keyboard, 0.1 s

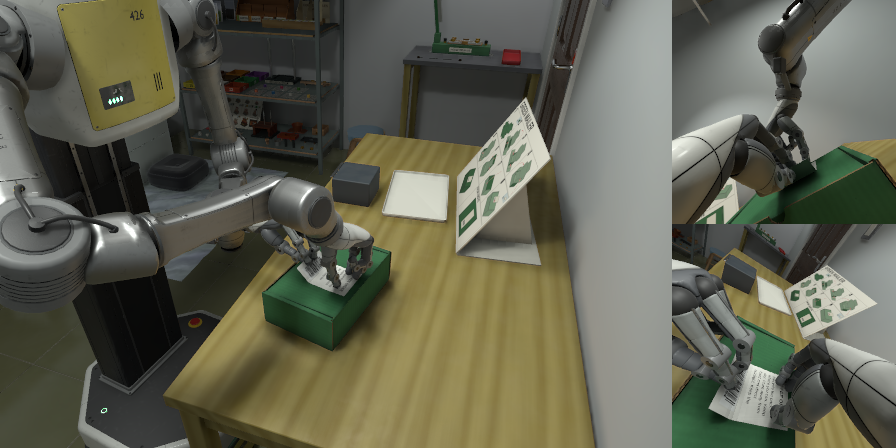R 15 552 685, 0 100 0, 72 0 69, 27, tips 15 29 134, 26 72 135, 6 72 135, -11 44 71. L -59 540 726, 66 61 -44, -55 79 26, 0, tips 17 -44 134, 26 -56 136, 7 -57 134, -11 -46 60. Base. Camera 1403, 0 54 84, 100 0 0

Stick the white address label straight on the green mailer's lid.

R> a7 r3 w5 middle 1 0 0
